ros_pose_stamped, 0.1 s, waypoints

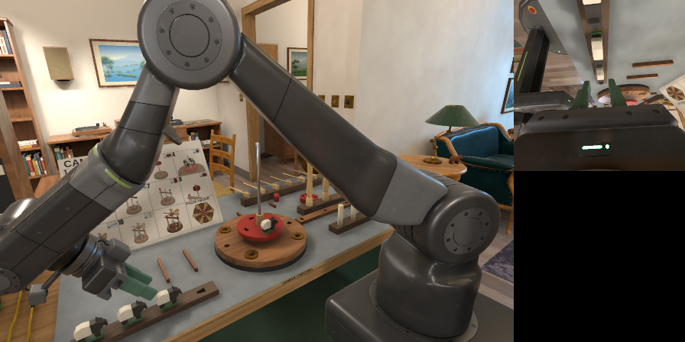R 362 409 952, 1 -63 -78, 100 1 0, 32. Base. Camera -129 443 1319, 82 -49 -31, -53 -85 -4
pose: {position: {x: 0.3618, y: 0.4095, z: 0.9525}, orientation: {x: 0.663, y: 0.670, z: -0.234, w: 0.239}}
gripper: {position: 0.0324}
base: {forward: 0.0000, left: 0.0000, turn_left: 0.000}

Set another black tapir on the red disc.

pose: {position: {x: 0.3639, y: 0.3949, z: 0.9351}, orientation: {x: 0.664, y: 0.668, z: -0.237, w: 0.237}}
base: {forward: 0.0002, left: 0.0004, turn_left: -0.001}
